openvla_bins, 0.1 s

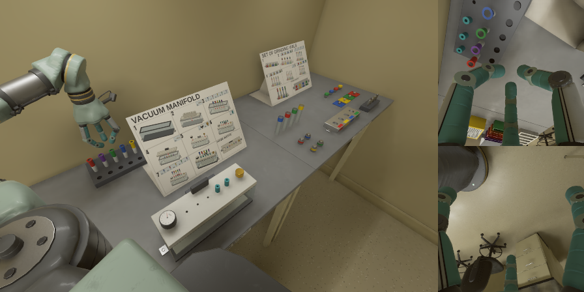R 530 178 57, 1 74 68, 89 30 -34, 142, tips 0 -84 145, 73 42 146, -72 42 146. L -378 -19 648, 0 74 67, 99 -9 9, 21, tips 0 18 146, 16 -9 147, -16 -9 146. Base. Head 35 42. Camera 612, 0 -74 -68

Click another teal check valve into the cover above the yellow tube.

128 128 128 128 128 128 255 128 128 128 128 128 128 128 128 128 117 119 140 128 128 128 37 128 128 128 128 128 128 128 128 128 128 128 128 128 128
